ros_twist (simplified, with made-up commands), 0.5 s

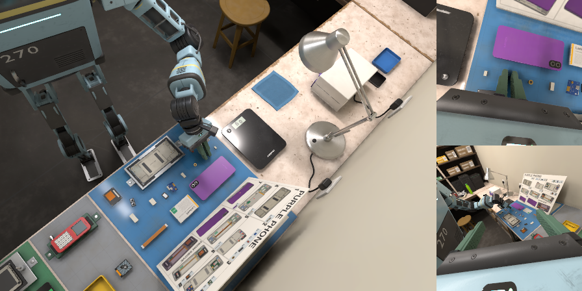R 376 -241 396, 29 92 -27, 95 -31 -2, 110. L 514 324 24, 54 14 -83, 24 -97 0, 8. Base. Camera 810 57 1027, -28 29 -91, 50 86 12

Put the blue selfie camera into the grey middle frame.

right_twist: {linear: {x: 0.000, y: 0.000, z: 0.000}, angular: {x: 0.00, y: 0.00, z: 0.00}}
right_gripper: {position: 0.110}
left_twist: {linear: {x: -0.029, y: -0.030, z: 0.044}, angular: {x: 0.00, y: 0.00, z: 0.00}}
left_gripper: {position: 0.007}
cmd_vel: {linear: {x: 0.000, y: 0.000}, angular: {z: 0.000}}
